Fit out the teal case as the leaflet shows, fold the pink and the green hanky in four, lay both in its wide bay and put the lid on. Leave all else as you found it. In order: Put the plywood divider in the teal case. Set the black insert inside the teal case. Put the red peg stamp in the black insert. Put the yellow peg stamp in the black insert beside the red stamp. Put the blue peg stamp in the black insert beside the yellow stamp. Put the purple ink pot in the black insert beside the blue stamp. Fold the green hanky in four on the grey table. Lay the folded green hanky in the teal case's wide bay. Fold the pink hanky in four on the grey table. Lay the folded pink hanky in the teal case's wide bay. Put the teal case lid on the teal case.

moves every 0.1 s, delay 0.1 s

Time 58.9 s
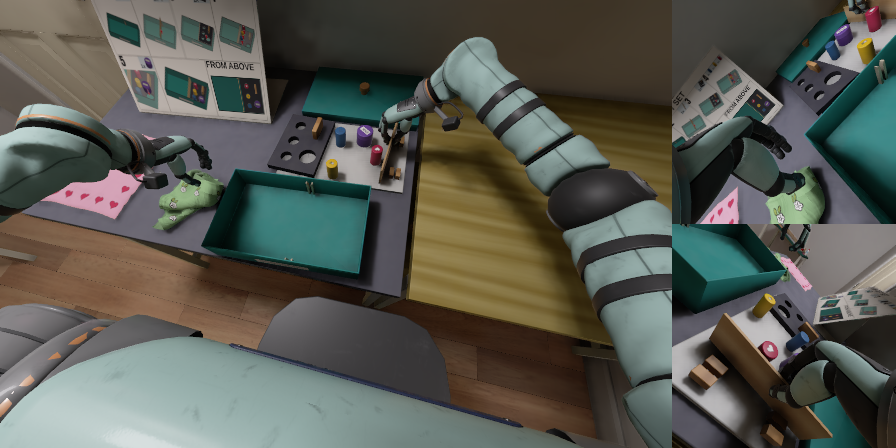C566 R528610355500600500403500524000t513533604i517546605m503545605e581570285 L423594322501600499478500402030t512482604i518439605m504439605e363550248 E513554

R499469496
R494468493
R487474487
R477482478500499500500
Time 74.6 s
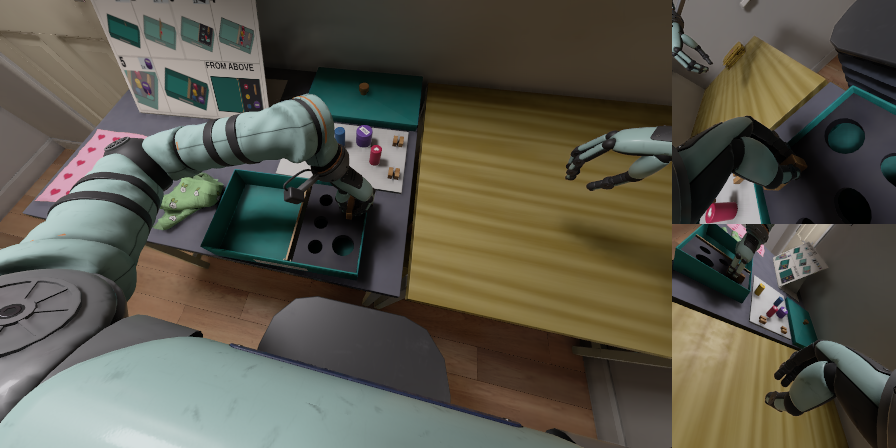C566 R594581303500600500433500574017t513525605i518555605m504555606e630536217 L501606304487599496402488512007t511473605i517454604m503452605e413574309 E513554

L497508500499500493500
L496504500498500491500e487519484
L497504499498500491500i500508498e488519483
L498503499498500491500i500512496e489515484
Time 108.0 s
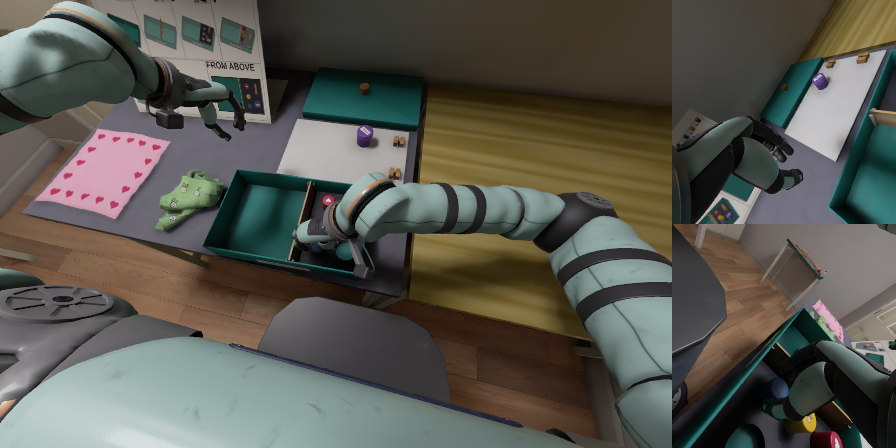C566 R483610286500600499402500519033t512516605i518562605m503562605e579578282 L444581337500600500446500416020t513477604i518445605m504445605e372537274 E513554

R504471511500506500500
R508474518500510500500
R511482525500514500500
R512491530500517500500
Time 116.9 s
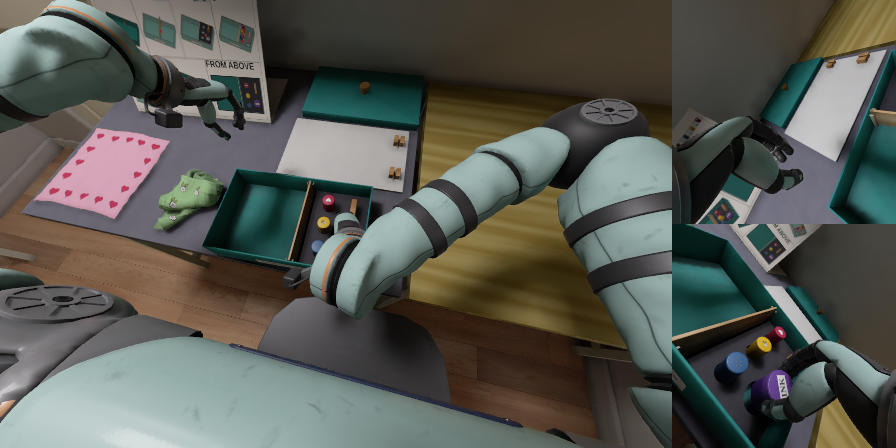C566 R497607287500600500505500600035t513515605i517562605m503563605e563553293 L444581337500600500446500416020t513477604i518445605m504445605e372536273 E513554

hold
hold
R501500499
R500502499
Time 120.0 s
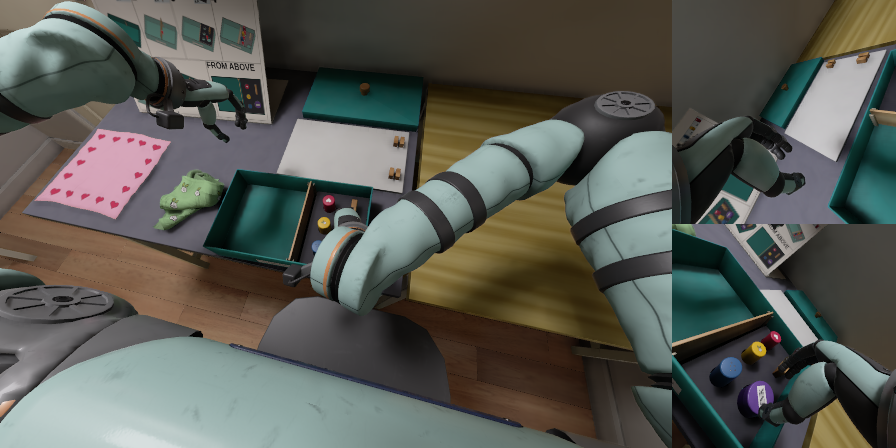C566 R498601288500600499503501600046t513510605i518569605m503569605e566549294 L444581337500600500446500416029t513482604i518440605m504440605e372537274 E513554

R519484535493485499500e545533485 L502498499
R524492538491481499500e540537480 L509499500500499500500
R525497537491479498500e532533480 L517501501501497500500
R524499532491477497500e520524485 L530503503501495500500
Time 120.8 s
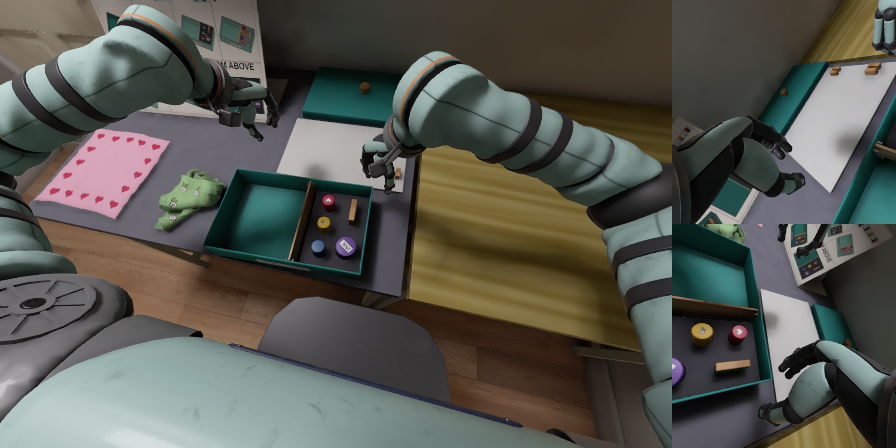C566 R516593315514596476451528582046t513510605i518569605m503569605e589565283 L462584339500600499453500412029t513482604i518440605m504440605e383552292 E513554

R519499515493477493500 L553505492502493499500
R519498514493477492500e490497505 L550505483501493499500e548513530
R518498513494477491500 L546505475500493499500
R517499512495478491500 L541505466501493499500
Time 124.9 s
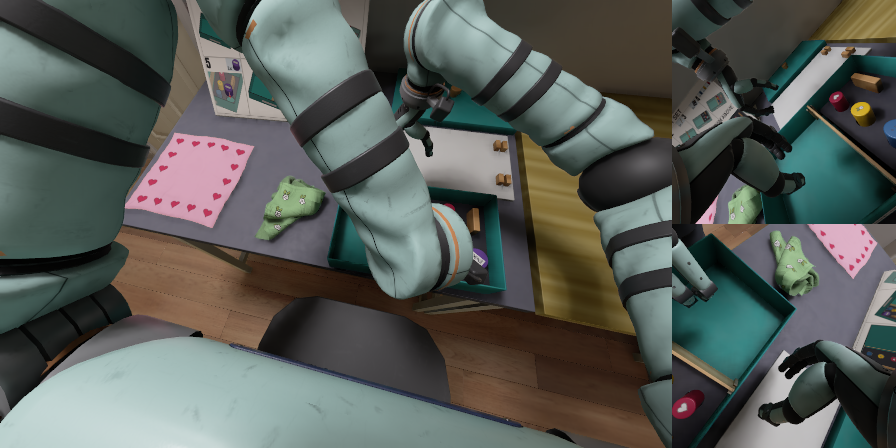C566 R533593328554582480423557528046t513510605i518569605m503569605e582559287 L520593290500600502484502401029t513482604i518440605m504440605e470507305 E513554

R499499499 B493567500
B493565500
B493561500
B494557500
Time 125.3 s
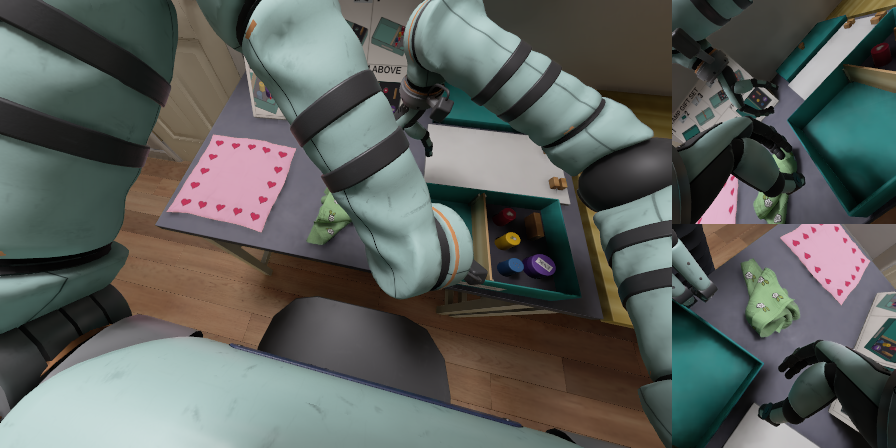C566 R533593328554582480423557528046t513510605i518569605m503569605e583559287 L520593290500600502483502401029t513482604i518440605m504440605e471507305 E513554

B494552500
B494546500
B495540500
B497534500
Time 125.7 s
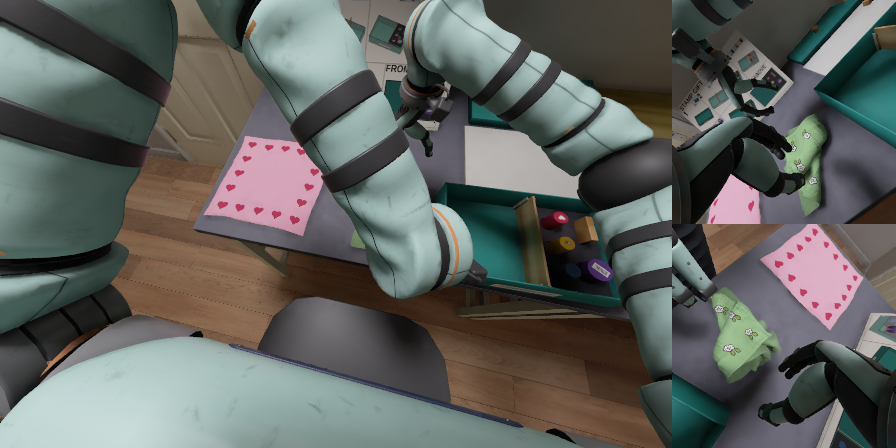C566 R533593328554582480423557528046t513510605i518569605m503569605e583559287 L520593290500600502483502401029t513482604i518440605m504440605e471507305 E513554

B498526500
B498519500
B498511500
hold
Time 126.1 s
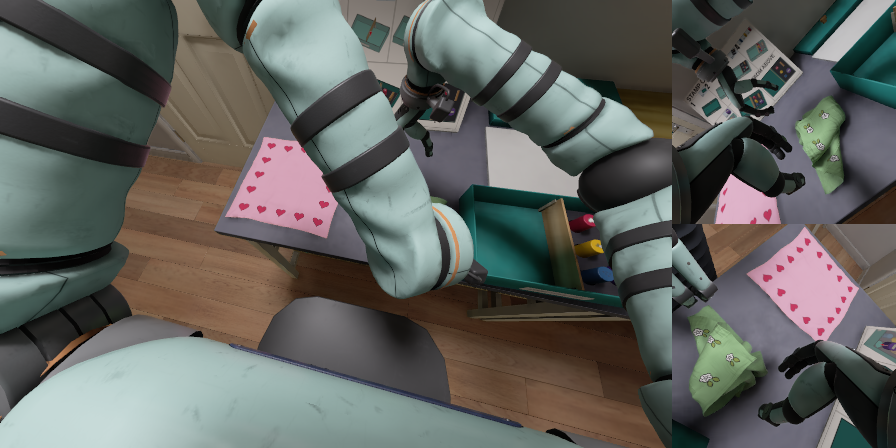C566 R533594328554582480423557528046t513510605i518569605m503569605e583559287 L520593290500600502483502401029t513482604i518440605m504440605e472507305 E513554

hold
hold
hold
hold
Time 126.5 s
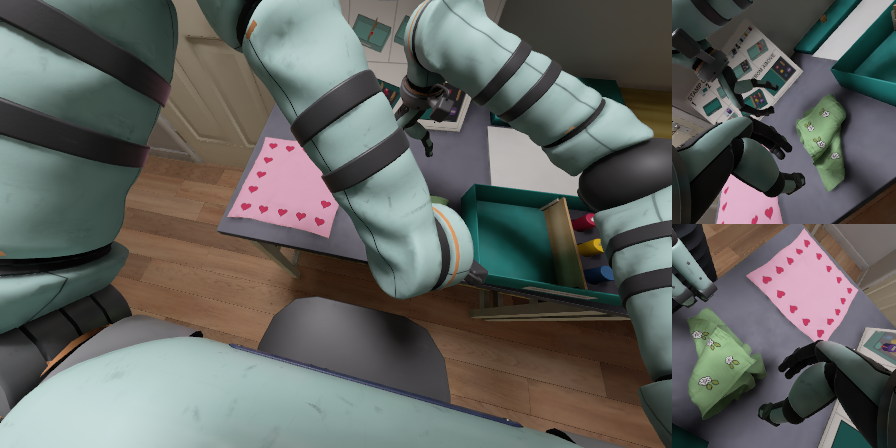C566 R533593328554582480423557528046t513510605i518569605m503569605e582559288 L520593290500600502483502401029t513482604i518440605m504440605e470507305 E513554

hold
hold
hold
R498502497500501499500t500501500i500499500m500499500 L493499505500501500500t500501500i500499500m500499500
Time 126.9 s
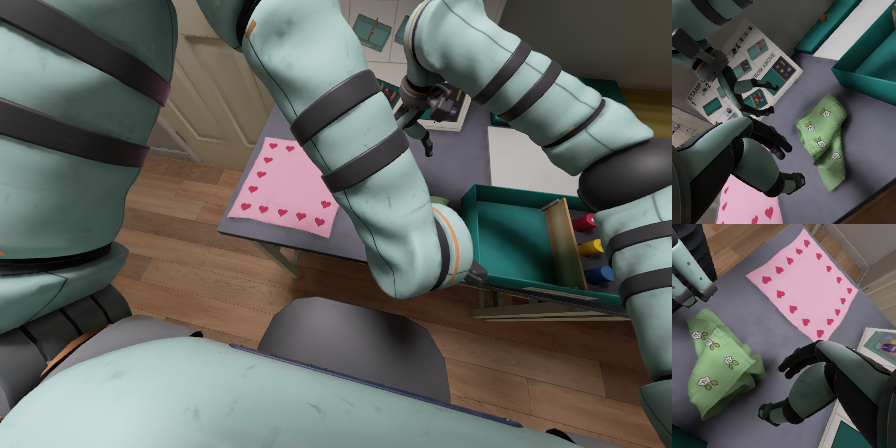C566 R533593328554582480423557528046t513510605i518569605m503569605e583559287 L520593290500600502484502401029t513482604i518440605m504440605e471507305 E513554

R495506495499502497500t500503500i500498500 L485499513500502500500t500505500i500495500m500495500
R493508494498502496500t500510499i500494500m500497500 L476498522500504500500
R492510494498502495500t500502500i500499500m500499500 L469498528500505500500
R490513492498503494500t500509499i500493499m500496499 L466499530500506500500
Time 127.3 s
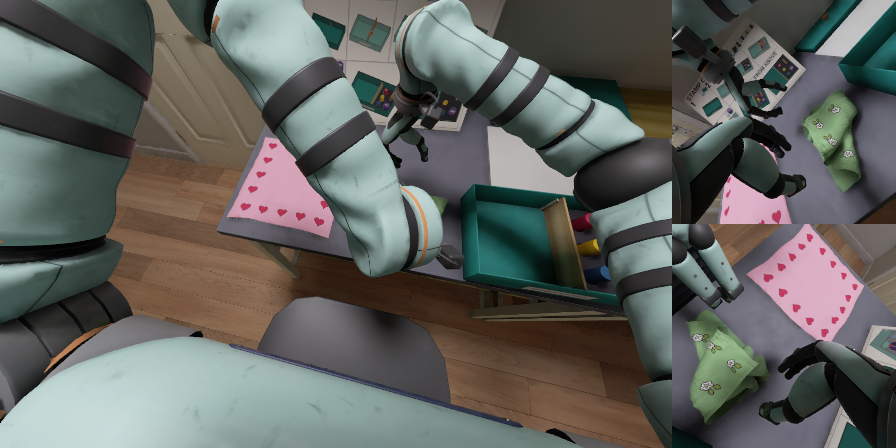C566 R531596327556580478425560528041t513513604i518566605m503568605e581560288 L514593295500600502480502402036t512485604i518436605m504436605e460508310 E513554

R490514491498503494500t500497500i500501500m500499500 L467499530500508500500
R493514491498503495500 L468500530500511500500
R495514491498502496500 L470500530500515500500
R497513491499502497500 L474500528500518501500
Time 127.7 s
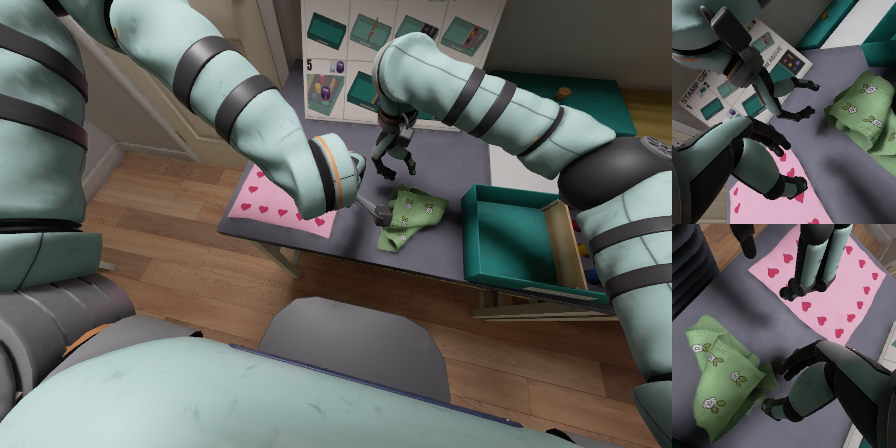C566 R528603323562574473432567529037t513515604i518565605m503566605e577561289 L500594309501600501467501405039t512486604i518435605m504435605e432515314 E513554

R498512492499501497500 L478500524500520501500
R500511492 L482500521501521501500
R502510493 L484500520500521500500
R504508494 L485500519500521500500
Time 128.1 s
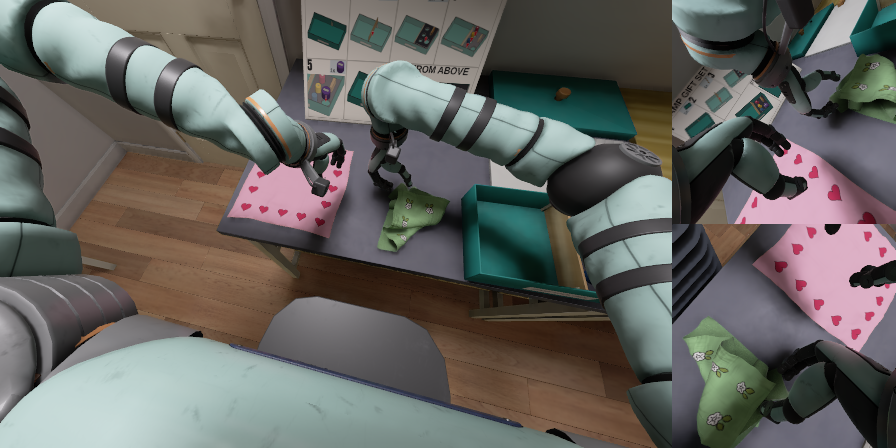C566 R527609320565571471436571529040t513513604i518566605m503566605e576563289 L490594321500600501441501419039t512486604i518435605m504435605e407521308 E513554

R505506494e503510496 L486500518500521501500
R506504494 L486500518500521501500
R506503495 L486500518499521500500
R506502496 L486500518499521500500
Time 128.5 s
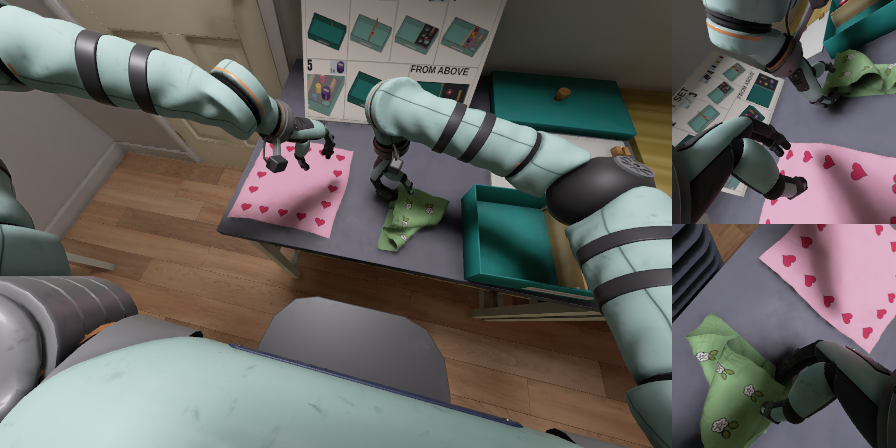C566 R529612318564571471436571529040t513513604i518566605m503566605e578567287 L483595330500600500419500442039t512486604i518435605m504435605e397521302 E513554

R506500497500501500500 L486500518500521501500
R506499497 L486500518501521501500
R505500496 L487499517501520500500
R504500497 L490499513500517499500
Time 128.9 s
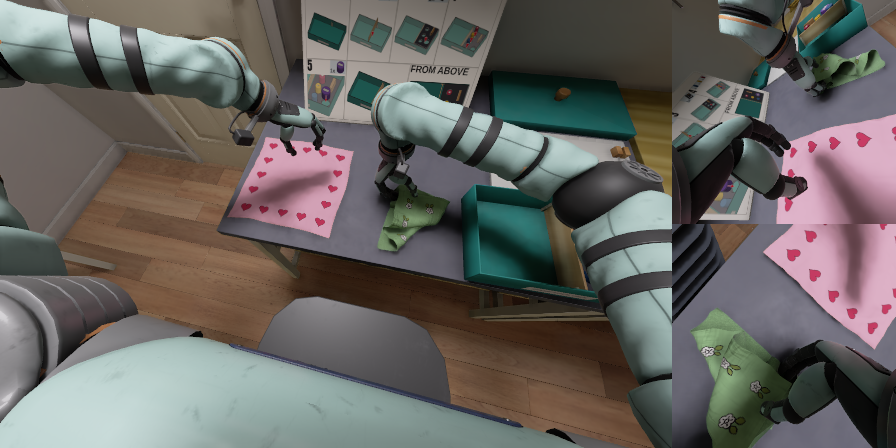C566 R531613317564571470436571530040t513513604i518566605m503566605e581567286 L476596339500600500405500469039t512486604i518435605m504435605e395523300 E513554

R504499498 L493499508500513500500
L496499504
L500498500500502500500
L501498498
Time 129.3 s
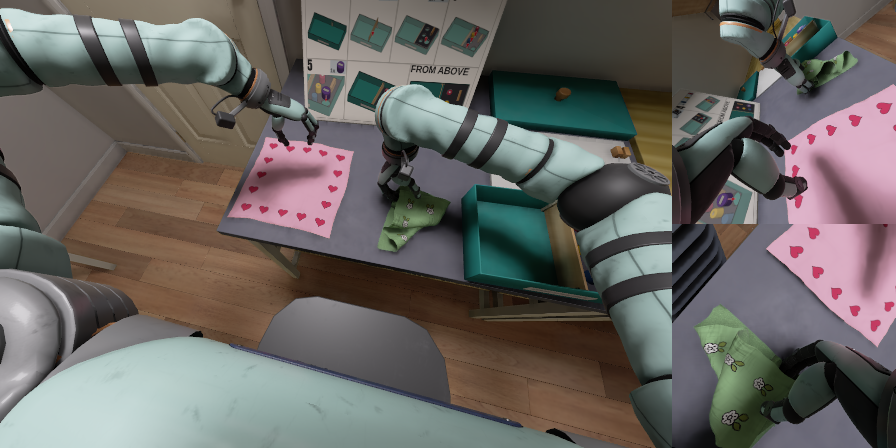C566 R533614316564571470436571530040t513513604i518566605m503566605e582568285 L472596343500600500401500487039t512486604i518435605m504435605e394527301 E513554

hold
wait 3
R500499499 L500499499
hold
R501499499
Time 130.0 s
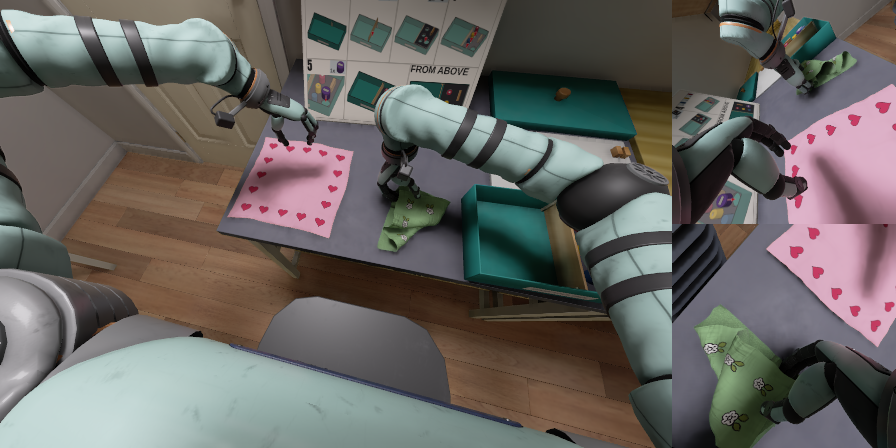C566 R533614316564571470436571530040t513513604i518566605m503566605e582568285 L472596344500600500401500487039t512486604i518435605m504435605e394528301 E513554

L501498499
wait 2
Rt500505500i500495500m500495500
hold
Ri500495500m500495500
Rt500504500i500495500m500495500
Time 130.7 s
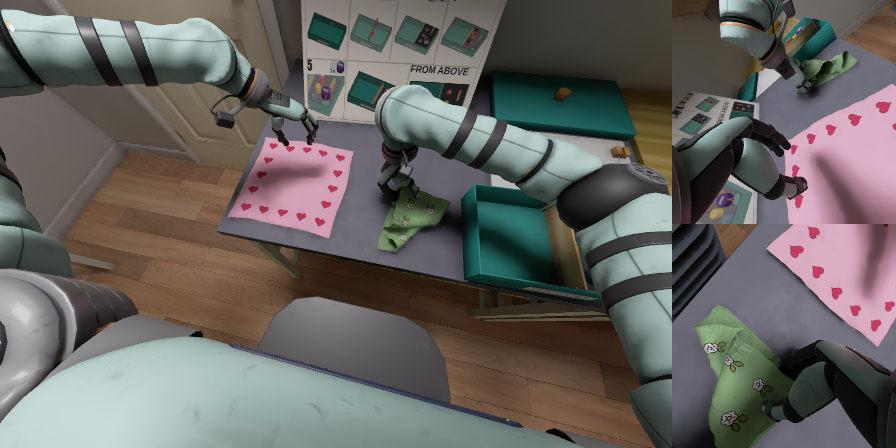C566 R533614316564571470436571530034t513516604i518562605m503562605e582568285 L472596344500600500401500487039t512486604i518435605m504435605e394528301 E513554

Ri500495500m500495500
Rt500503500i500495500m500495500
Rt500503500i500495500m500495500
Rt500504500i500495500m500495500
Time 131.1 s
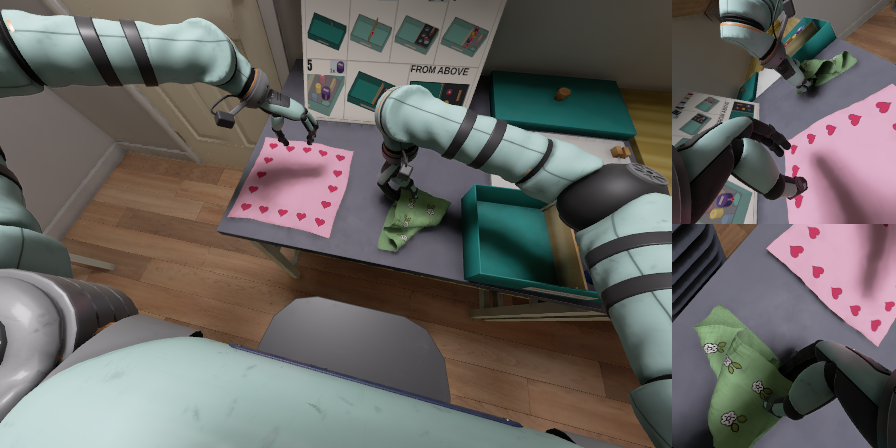C566 R533614316564571470436571530024t513520604i518557605m503557605e582568285 L472596344500600500401500487039t512486604i518435605m504435605e394528301 E513554

Rt500504500i500495500m500495500
Rt500504500i500495500m500495500
Rt500504500i500495500m500495500
Rt500504500i500495500m500495500
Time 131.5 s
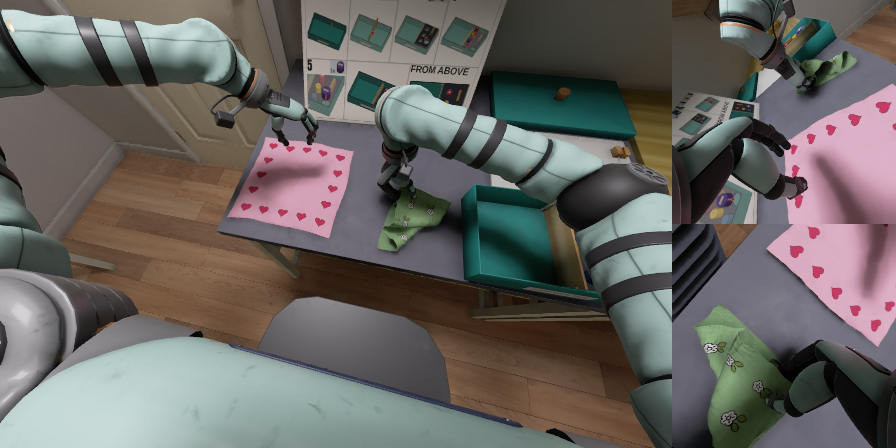C566 R533614316564571470436571530014t513524604i518551605m504551605e582568285 L472596344500600500401500487039t512486604i518435605m504435605e394528301 E513554

Rt500504500i500494500m500495500
Rt500504500i500494500m500495500
Rt500505500i500494499m500494500
Rt500505500i500493498m500494500
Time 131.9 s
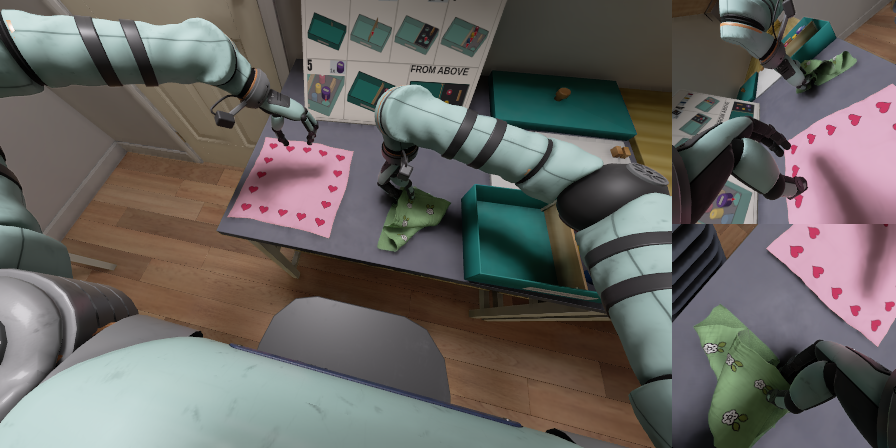C566 R533614316564571470436571530004t513528604i518545606m503545606e582568285 L472596344500600500401500487039t512486604i518435605m504435605e394528301 E513554

Rt500505500m500495499
Rt500506500m500496499
Rt500504499i499499500m500498499
Rt500510497i499496498m500496498
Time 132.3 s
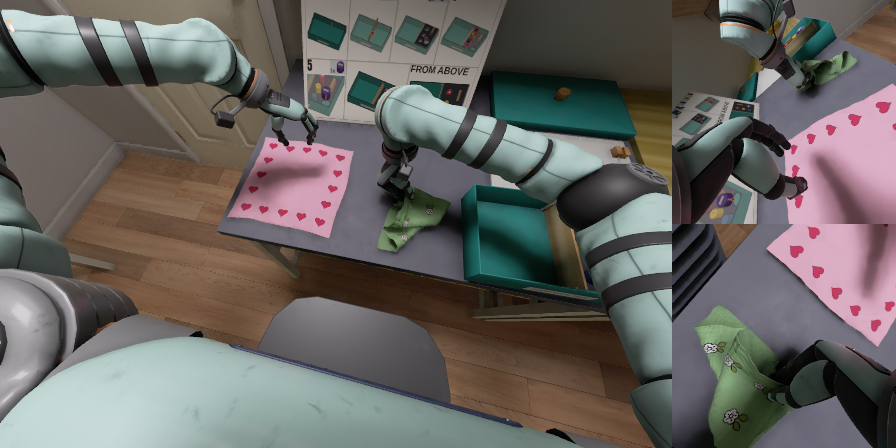C566 R533614316564571470436571530000t513530606i519542605m503540606e582568285 L472596344500600500401500487039t512486604i518435605m504435605e394528301 E513554

Rt501514495i498491496m501494497
Rt501517494i498490496m501494497
R501494499501500502500
R501487499503500505500
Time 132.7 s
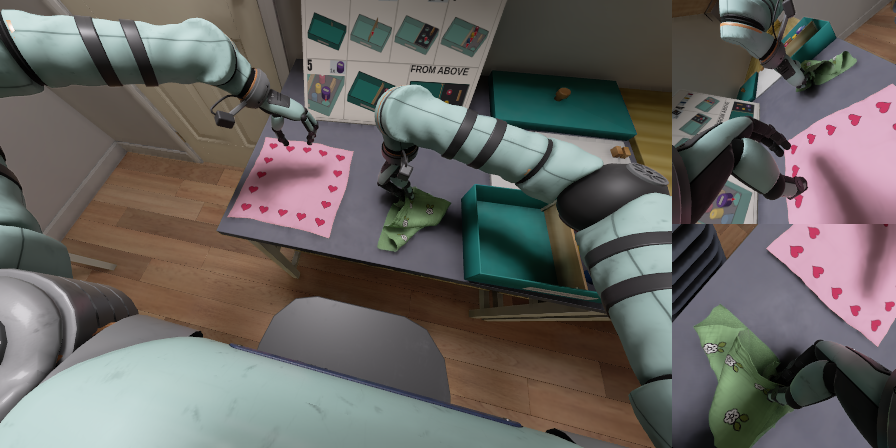C566 R533614316564571470436570530000t512529605i516541605m504539606e582568285 L472596344500600500401500487039t512486604i518435605m504435605e394528301 E513554

R501482499504500508500
R502481500504500508500
R502485499503500506500
R501492499501500503500
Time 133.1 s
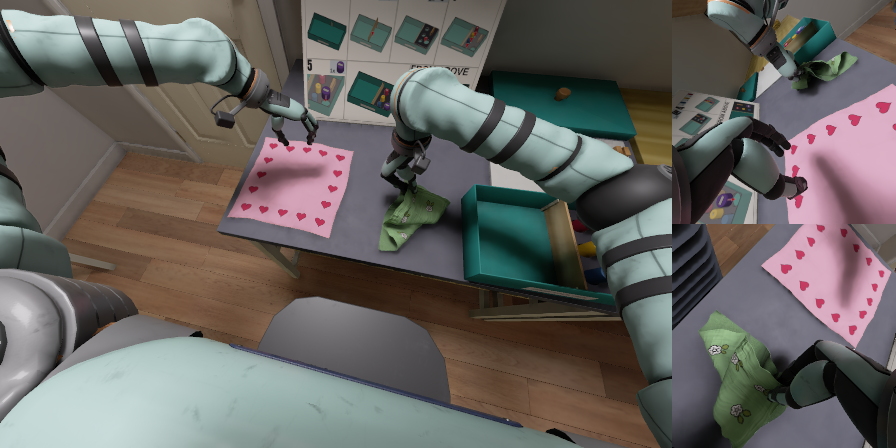C566 R533607317556579475429561533000t512529605i515541605m504539606e586566284 L472596344500600500401500487039t512486604i518435605m504435605e394528301 E513554

hold
hold
hold
hold
R501499499
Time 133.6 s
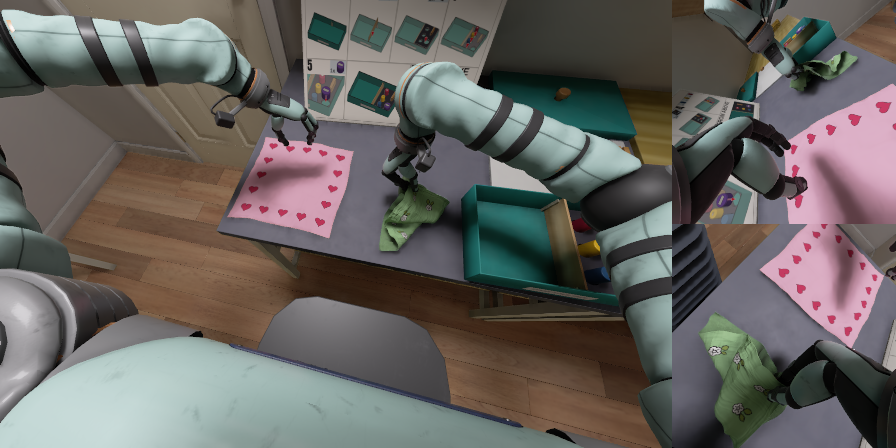C566 R533606317555580475428560533000t512529605i515541605m504539606e588566283 L472596344500600500401500487039t512486604i518435605m504435605e394528301 E513554

R501500499498500496500
R501502498496500492500
R500503498495500489500e484493509
R500503499495500487500
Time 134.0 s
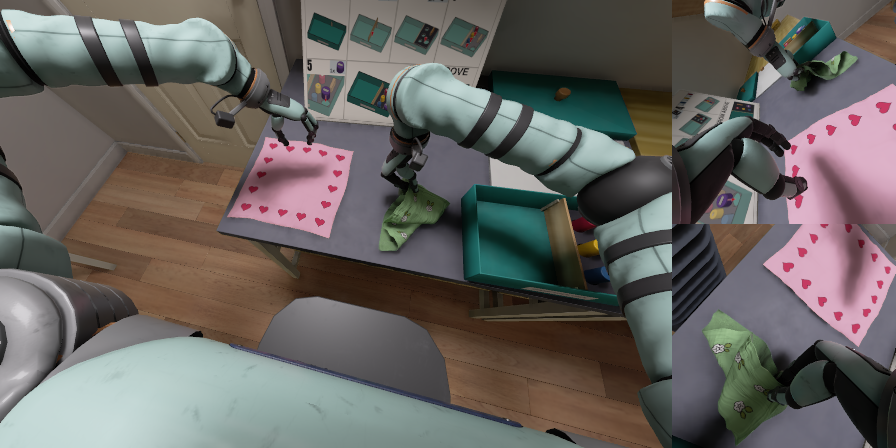C566 R533607316561574472433567531000t512529605i515541605m504539606e585564285 L472596344500600500401500487039t512486604i518435605m504435605e394528301 E513554

R501503499495500488500
R501502498496500490500
R501500498498500495500
hold
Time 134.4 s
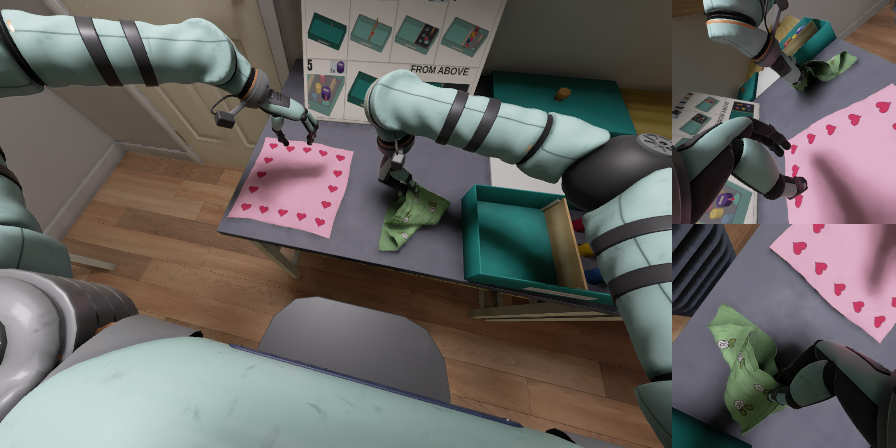C566 R534608316572561467445580526000t512529605i515541605m504539606e578560289 L472596344500600500401500487039t512486604i518435605m504435605e394528301 E513554

R501499499500500500500
hold
hold
Rt502512496i502495498m500499498
Rt501504498i502505501m500507500
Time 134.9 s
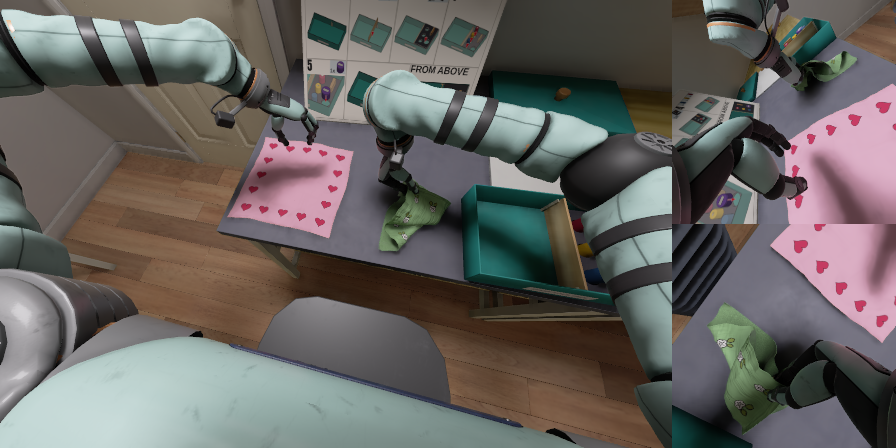C566 R534608316572560467445580525000t512529605i515541605m504539606e578559289 L472596344500600500401500487039t512486604i518435605m504435605e394528301 E513554

Rt501498499i502512502m500511500
Rt500497499i500510500m500512500
Rt500496500i501512499
Ri500506498
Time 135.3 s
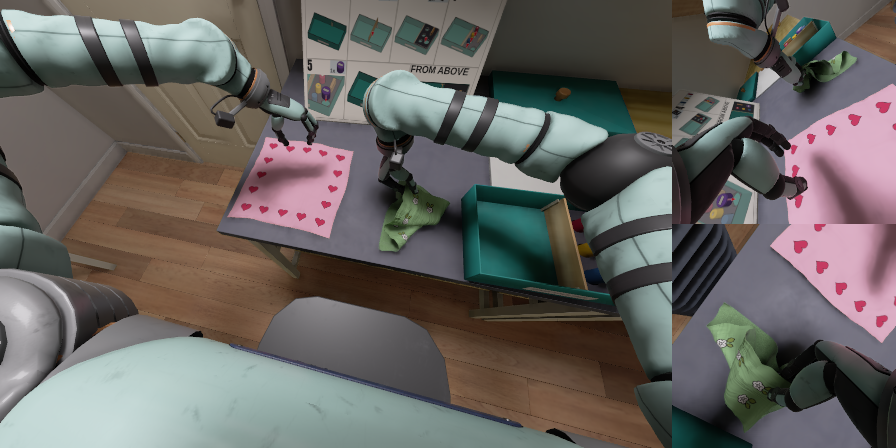C566 R534608316572560467445580525007t513529604i517548607m504549605e578559289 L472596344500600500401500487039t512486604i518435605m504435605e394528301 E513554

Rt500499500i500503500m500501500
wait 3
Rt500501500i500498500m500499500
Rt500505500i500494500m500495500
Ri500494500
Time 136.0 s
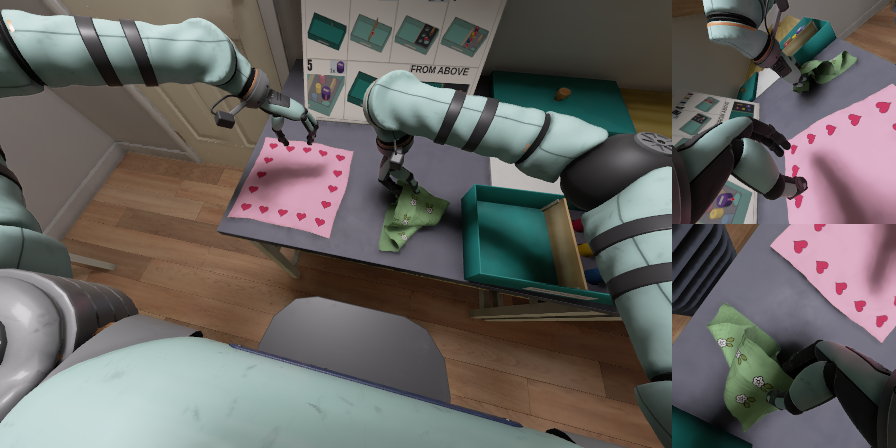C566 R534608316572560467445580525013t513527604i517552606m504552605e578559289 L472596344500600500401500487039t512486604i518435605m504435605e394528301 E513554

Rt500505500i500493499m500495500
Rt500504500i500493499m500495500
Rt500504500i500494499m500495500
Rt500505500i500495499m500495500
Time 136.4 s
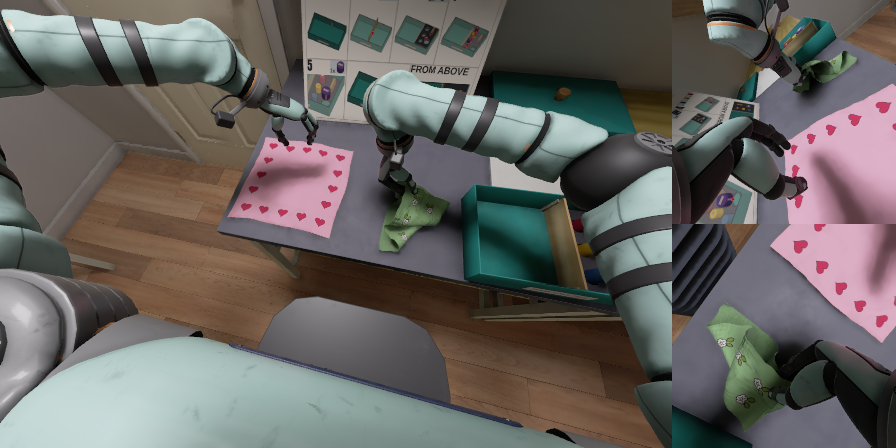C566 R534608316572560467445580525001t513532605i518545605m504546605e578559289 L472596344500600500401500487039t512486604i518435605m504435605e394528301 E513554

Rt500506500i500495499m500495500
Rt500507500m500495500
Rt500508499i500496499m500497500
Rt501510497i499494498m500497498
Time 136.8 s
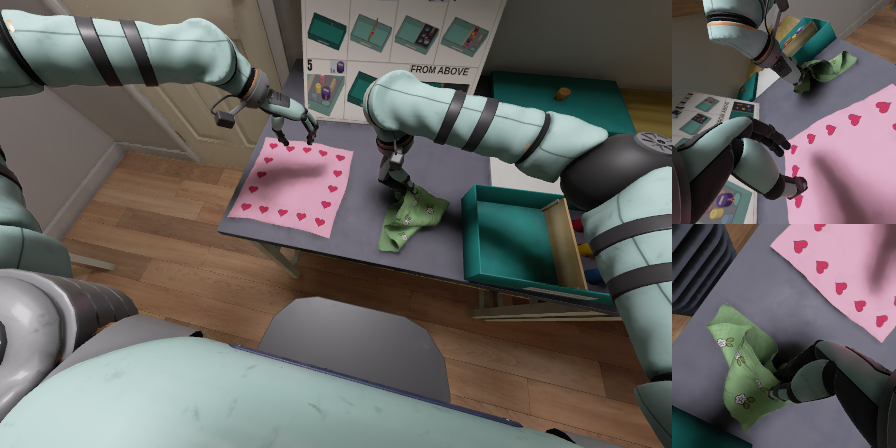C566 R534608316572560467445580525000t512533606i518543606m503541606e578559289 L472596344500600500401500487039t512486604i518435605m504435605e394528301 E513554

Rt502517495i498490496m500494497
R501498499t502519494i498488495m501493497
R500494499m501493497
R500487500501501502500t502519494
R500476502502502504500
